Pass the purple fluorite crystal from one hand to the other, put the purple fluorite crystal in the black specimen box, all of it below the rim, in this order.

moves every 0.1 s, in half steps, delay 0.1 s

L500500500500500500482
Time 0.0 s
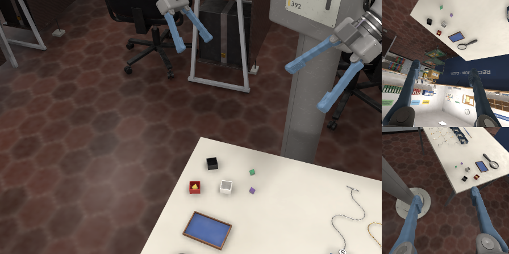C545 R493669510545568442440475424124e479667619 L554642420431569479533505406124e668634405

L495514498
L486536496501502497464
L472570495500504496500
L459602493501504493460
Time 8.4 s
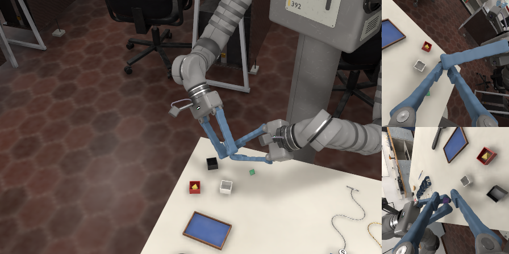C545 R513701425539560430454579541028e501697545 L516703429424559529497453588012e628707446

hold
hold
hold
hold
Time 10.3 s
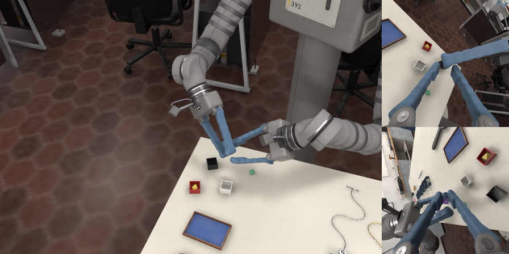C545 R513701425538560430453578541011e500697545 L517704429424559529497453588030e630708446

R481500511494484531500 L588502481500500500540
R478504514492480539500 L601496471500500500540
R477508520492478543500 L603488463502500499540
R477510524493476545500 L600484458502502499529
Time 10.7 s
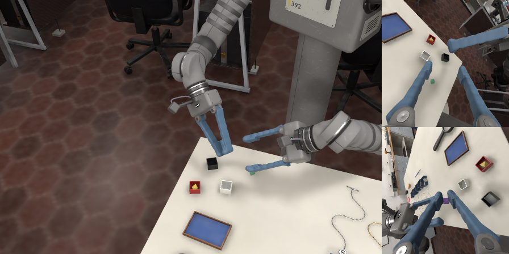C545 R510701426534563430438571534011e496694548 L531704426424559528497453588078e642707446

R478514526495476544500 L586482461502502499535
R479516528495474544500e470482524 L567484467
R479518528498474545500 L543488478500500500500
R481520527498472545500
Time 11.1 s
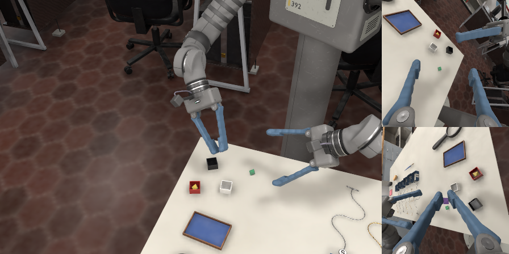C545 R507703430527568432419554521011e490692552 L544701420425559529497452588123e651705444

R482524526499472544500
R486526524500472541500
R487530521500470541500
R488532520502470540500
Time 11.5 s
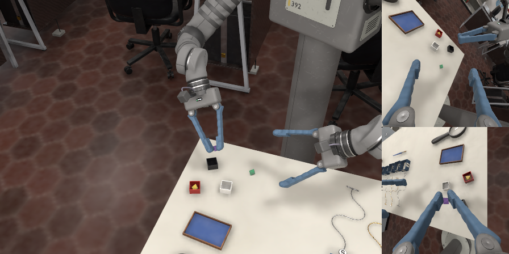C545 R504707434520573435406533508011e486688555 L546701419424559529497453588123e652704444

R492534518502470540500 L500500500
R494534515504470539500
R497532511504472537500
R498526505505476529500
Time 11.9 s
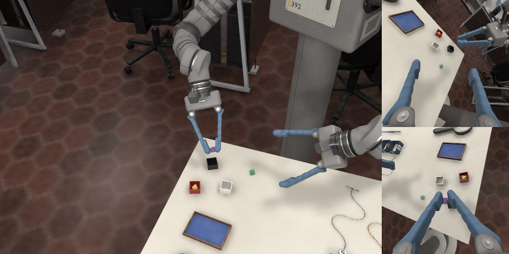C545 R503712437515577438401514494011e483686557 L546701419424559529497453588123e652704444

R497518504505482520500
R499510503
hold
hold
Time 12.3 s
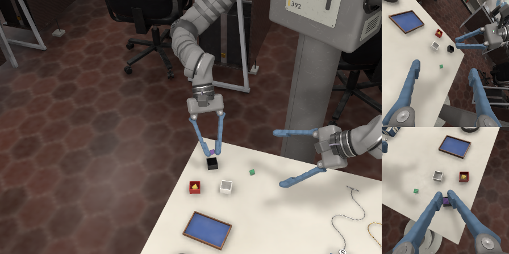C545 R502715438511580441402501482011e481683556 L546701419424559529497453588123e652704444

hold
R499518498
R499534498
R499544498
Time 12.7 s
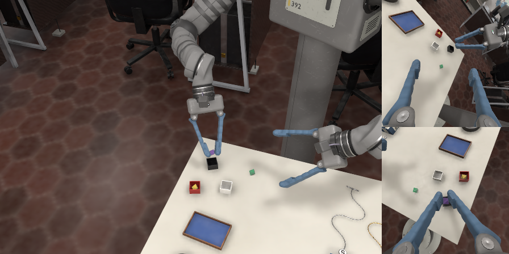C545 R502716437511580441402500482011e481683556 L546701419424559529497453588123e652704444

R500540500
R500530500
R500520500
hold
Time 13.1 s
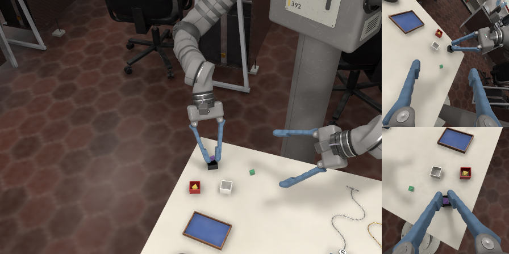C545 R502723437511580441402500482011e483686557 L546701419424559529497453588123e652704444

hold
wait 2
R500500500500500500510
R500500500500500500505
hold
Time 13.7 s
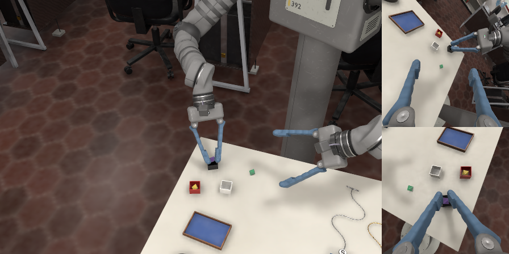C545 R502723437511580441402500482011e483686557 L546701419424559529497453588123e652704444

hold
R498488501500500500513
R499468503e493492499
R497436511500500500540e482478501
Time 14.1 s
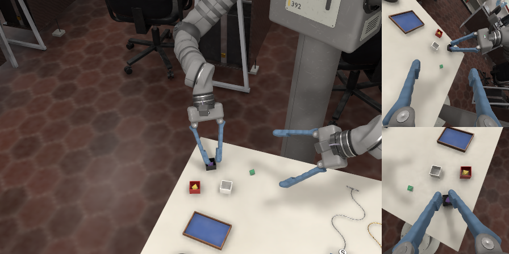C545 R502723437511580441402500482017e483686557 L546701419424559529497453588123e652704444

R497404523500500500540
R493384533500500500540
R495376540500498500534
R495388540500498500540
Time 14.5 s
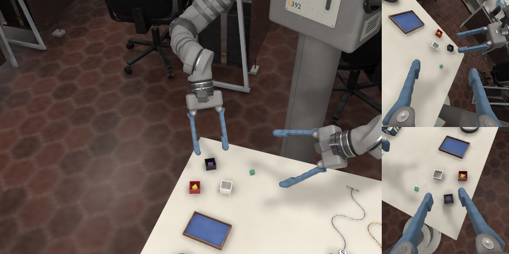C545 R501711440511580441402500482077e479682557 L546701419424559529497453588123e652704444

R495412532500498500530
R497444523
R498472513502500499500
R498488505
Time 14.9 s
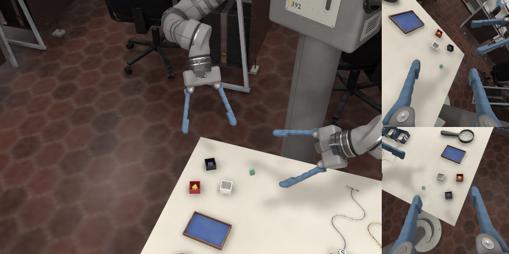C545 R501695445511580441402500482124e474674559 L546701419424559529497453588123e652704444

hold
hold
hold
hold
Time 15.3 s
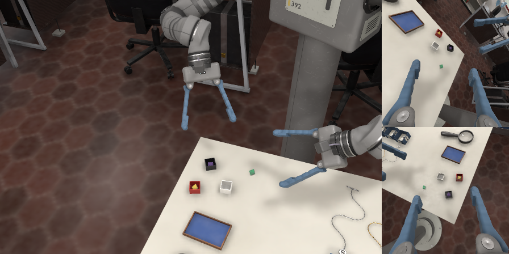C545 R500694446511580441402500482124e473673559 L546701419424559529497453588123e652704444

hold
hold
hold
hold
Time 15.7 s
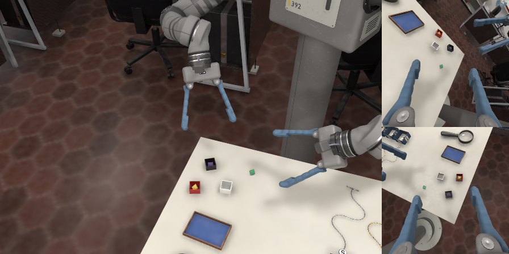C545 R500694446511580441402500482124e473673559 L546701419424559529497453588123e652704444

hold
hold
hold
hold
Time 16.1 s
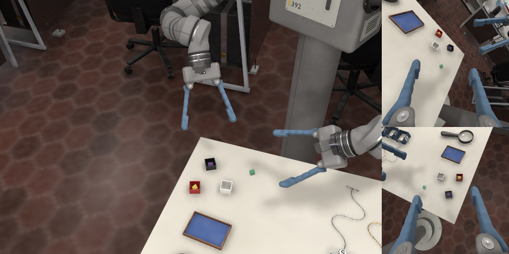C545 R500694446511580441402500482124e473673559 L546701419424559529497453588123e652704444

done
